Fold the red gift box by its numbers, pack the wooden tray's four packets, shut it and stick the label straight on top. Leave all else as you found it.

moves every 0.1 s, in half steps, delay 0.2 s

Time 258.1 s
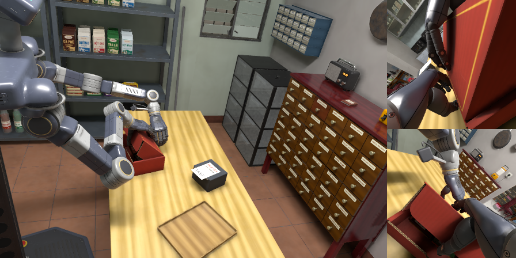C531 R466701542510599508578487561096t515489623i521602625m504607625r488607622l472604602e459676447 L484716560512598487462517591029t515475624i521431625m504431625r487431622l473428609e397656583

L485458539498490496500t500489500i500512500m500512500r500512500l500511500
Rt499501501 L479448546496488494500t500489500i500512500l500512500e463486539
L475444538494488494500t500497499i500502499m500501499r500505499l500506500
L467434521488488495500t501486495i500507497m500503498r501503499l500503500
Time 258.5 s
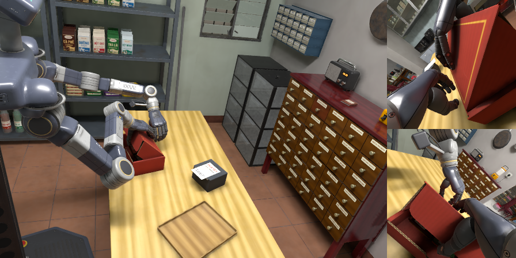C531 R466701542510599508578487561096t516490622i521602625m504607625r488607622l472604602e459676447 L483710565514598486458519589017t515470624i521437626m504438626r487438622l473435609e394656586

L460426503484486495500t500499500i500501500m500501500
L453426492481486493500t501490497i500508498m500505499
Rt499504501 L451430484481488493500t502484493i499511496m500506498e434510523
L450448476484490497500t503476489i499514494m500508497
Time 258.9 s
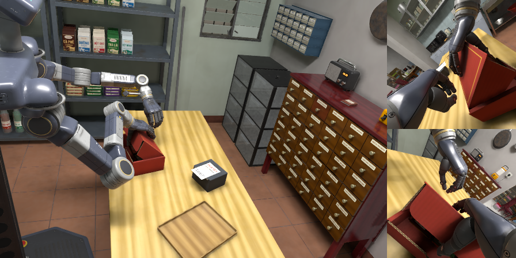C531 R466701542510599508578487561096t515488623i521602625m504607625r488607622l472604602e459676447 L477698569519596480451527583002t515460622i521443624m504441624r488442621l473440609e381655594

Ri500488503 L449464468488492499500t502485494i499509497m500504499
L449476462490494499500t500509505i500497502m500497503
Ri500489503 L449482462490494499500t500509503i501497501m500497502e448522498
R496504496498500500500t500503500i500489502 L462498471t500510503i501497501m500497502e460516497
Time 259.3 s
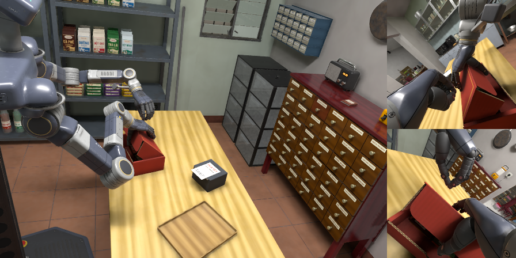C531 R466701542510599508578488561096t515489623i521602625m504607625r488607622l472604602e459676447 L465685563525592470446539574000t515453620i520445624m504447623r488443621l473440609e366659598

R494504494 L475512484t500505501
R492504495500500500500 L483520489i500500501
R492504495t500502501 L483520489t500500501i500501500
R492502495 L481522487
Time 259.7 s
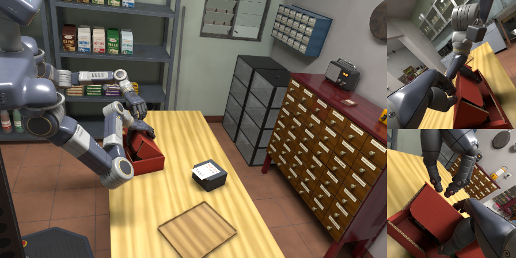C531 R465701541511599508578487561096t515491623i521602625m504607625r488607622l472604602e458676447 L457685558526591467444542571004t514463624i521442625m504444625r488443621l473440609e357663597

R494498494500500500500t500504501 L481524487t503502502
R496498494 L483528485t504504502
R498498496500500500500t500504501 L485526487t505505502
R498498496t499503501 L485526489
